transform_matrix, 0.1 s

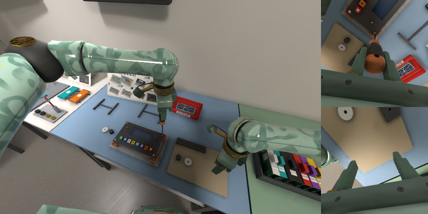R 318 -207 97, -1 -1 -100, 83 -56 -1, 73. L 445 28 213, 0 0 -100, 98 19 0, 31. Base. Camera 139 8 572, 69 7 -72, 10 -100 0
right matrix: 0.563 0.826 -0.012 0.318 0.826 -0.563 -0.008 -0.207 -0.013 -0.005 -1.000 0.097; gripper: 0.073
left matrix: -0.192 0.981 -0.003 0.445 0.981 0.192 -0.004 0.028 -0.004 -0.004 -1.000 0.213; gripper: 0.031
base: 0.000 0.000 0.000

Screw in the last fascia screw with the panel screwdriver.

right matrix: 0.563 0.826 -0.012 0.318 0.826 -0.563 -0.008 -0.207 -0.014 -0.006 -1.000 0.096
left matrix: 0.315 0.949 0.003 0.446 0.949 -0.315 -0.004 0.029 -0.002 0.004 -1.000 0.209; gripper: 0.000
base: 0.000 0.000 -0.001
